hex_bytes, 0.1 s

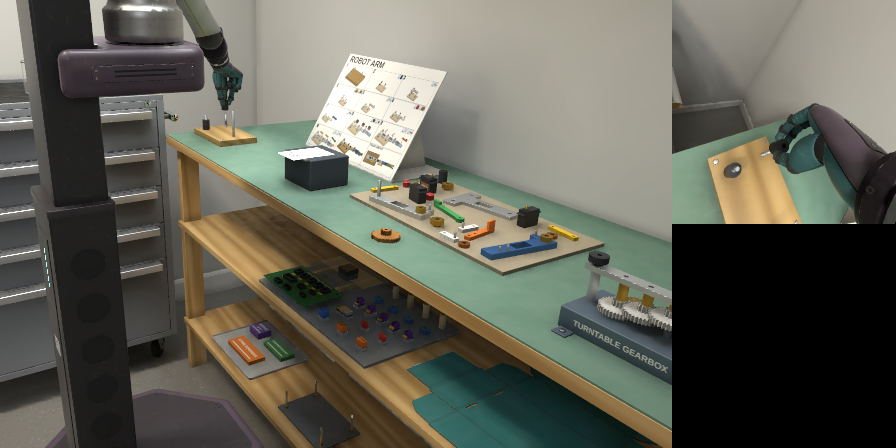R -336 348 1956, 0 100 2, 28 -2 96, 13, tips 15 32 125, 23 60 125, 6 61 126, -10 43 56, -22 42 51. Base. Camera 1301, 1 36 93, 100 -4 0

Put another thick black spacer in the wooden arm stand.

80A7FF813800800800FF0800800800800800800800800800800800800800800800800800800
